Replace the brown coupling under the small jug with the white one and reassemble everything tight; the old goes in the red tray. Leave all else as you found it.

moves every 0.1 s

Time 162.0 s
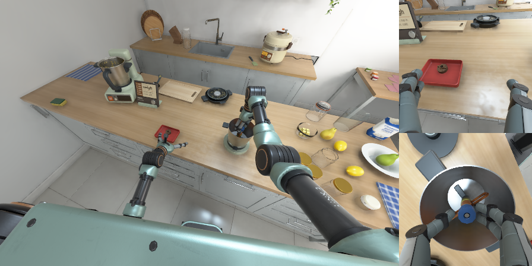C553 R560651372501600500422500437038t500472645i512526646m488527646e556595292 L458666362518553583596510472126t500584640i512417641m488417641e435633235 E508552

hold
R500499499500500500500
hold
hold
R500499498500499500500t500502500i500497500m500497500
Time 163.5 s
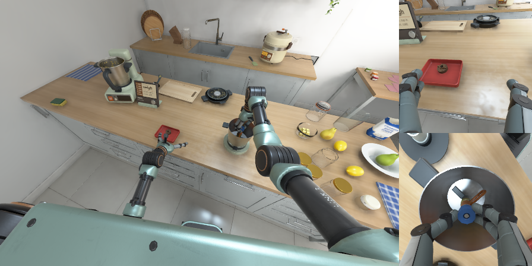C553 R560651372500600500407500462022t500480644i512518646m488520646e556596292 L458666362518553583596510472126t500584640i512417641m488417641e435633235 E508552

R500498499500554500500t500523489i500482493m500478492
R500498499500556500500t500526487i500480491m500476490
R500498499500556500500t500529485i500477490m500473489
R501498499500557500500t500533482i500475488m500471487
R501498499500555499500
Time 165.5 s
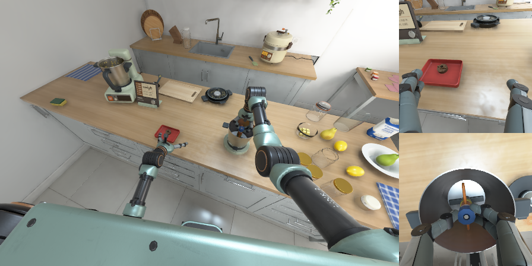C553 R559651372500600501586501449019t500481644i512515645m488520646e556596291 L458666362518553583596510472126t500584640i512417641m488417641e435633234 E508552

R501498497499553500500
R500498497500536500500
Ri500480491
hold
hold
Rt500518493i500489496m500484495
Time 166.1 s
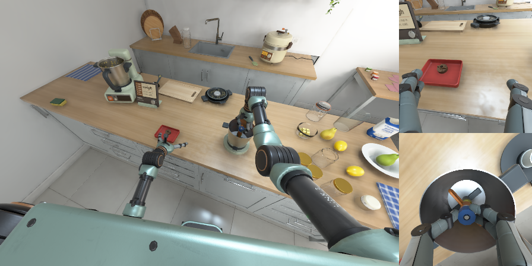C553 R559651372500600501552501415019t500481644i512514645m488520646e556596292 L457666362518553583596510472126t500584640i512417641m488417641e435633234 E508552

R499498496500501500500t500499500i500499500m500499500
Rt500498500i500501500m500501500
Rt500498500i500503500m500502500
Rt500498500i500505500m500503500
R498496497t500493500i500513500m500508500
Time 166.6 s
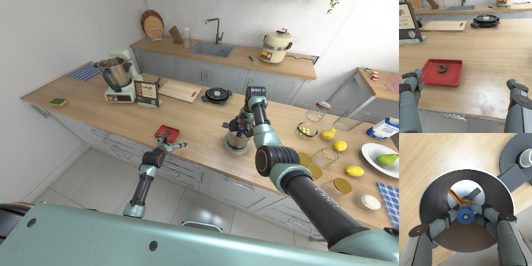C553 R559651372500600501551501414027t500476645i512518645m488523647e556596292 L457666362518553583596510472126t500584640i512417641m488417641e435633234 E508552

R499484498t500481500i500524500m500516500
R502471497t500477500i500529500m500519500
R518471492500493500500t500484501i500519501m500515500
R536479485500484500500i500509501
R549489480500478500500
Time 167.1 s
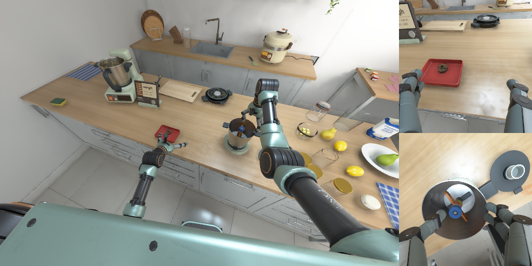C553 R570639368500600501564501423072t500455646i512545647m488543647e560598291 L458666362519553583596510472126t500584640i512417641m488417641e436633234 E508552

R554495479500476500500i500499500
R555499479499475500500
R554500478499474500500
R551505477500473500500
R546513477500473500500
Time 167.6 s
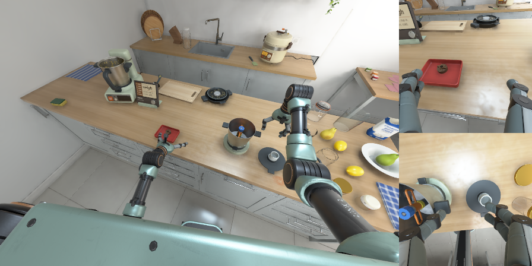C553 R598641357500600500592500461072t500455646i512544647m488543647e578603283 L457666362519553583596510472126t500584640i512417641m488417641e435633235 E508552

R536528477500472500500
R523542477500473500500
R515551477500473500500
R510549480501475500500
R508545482500478500500
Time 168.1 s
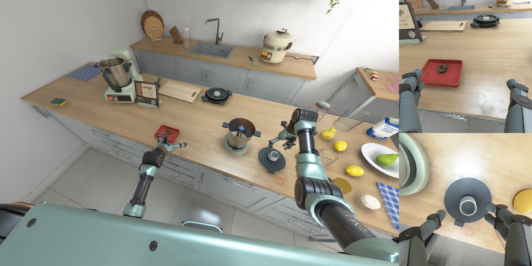C553 R609665346499600500600501509072t500455646i512544647m488543647e586611271 L457666362518553583596510472126t500584640i512417641m488417641e435633235 E508552

R506537484500482500500
R503519491501490499500
R501506496
hold
R499498500500500500500
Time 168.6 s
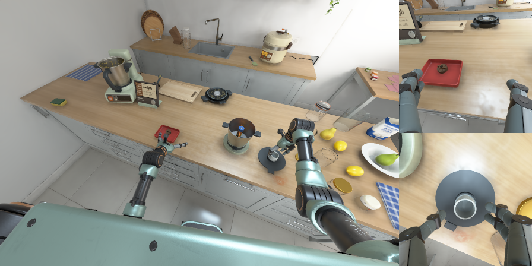C553 R610673343500600500598500522072t500455646i512544647m488543647e587614267 L457666362518553583596510472126t500584640i512417641m488417641e435633235 E508552

hold
hold
hold
hold
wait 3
R498511499t500505500i500495500m500495500
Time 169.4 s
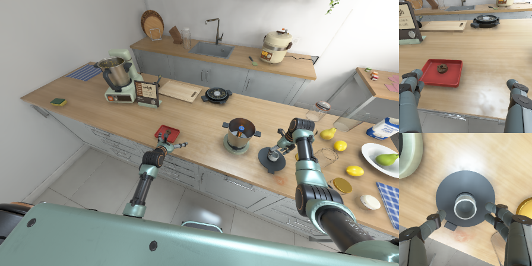C553 R610673344500600500598500522072t500455646i512544647m488543647e587614267 L457666362518553583596510472126t500584640i512417641m488417641e435633235 E508552

R497523499
R498529498i500495500
R499526499t500505500i500495500m500495500
R499517499t500505500i500495500m500495500
Rt500505500i500495500m500495500
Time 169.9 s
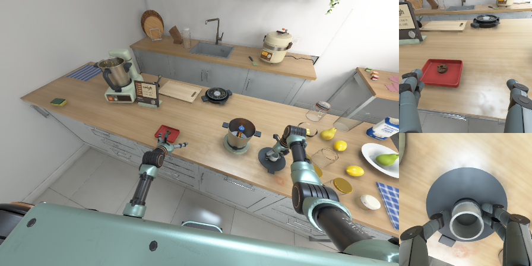C553 R609685343499600500598501522057t500462646i512537647m488536647e585614268 L457666362518553583596510472126t500584640i512417641m488417641e435633235 E508552

Rt500505500i500495500m500495500
Rt500505500i500495500m500499500
Rt500501500i500495500
Rt500508498i500495499m500494499
Rt500523493i500483496m500481496
Rt500537485i500473491m500471491
Rt500539483i500469490m500469490
Rt500539483i500469490m500468489
